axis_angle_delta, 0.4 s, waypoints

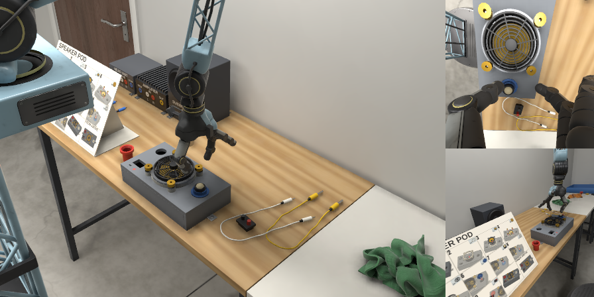R 485 -43 151, 5 3 -100, 99 16 5, 64, tips 0 -45 176, 30 122 160, 0 42 178, -30 124 157. Base. Camera -168 -977 996, 51 64 -58, 78 -62 0

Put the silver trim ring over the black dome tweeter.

position: 4.2 6.9 0.0; rotation: -0.06 -0.11 0.99 41.2; gripper: 6.5; thumb: 0.0 -0.1 0.0; index: 0.0 0.3 -0.3; middle: 0.0 0.1 0.0; ring: 0.0 0.0 0.0
base: 0.0 0.0 0.0
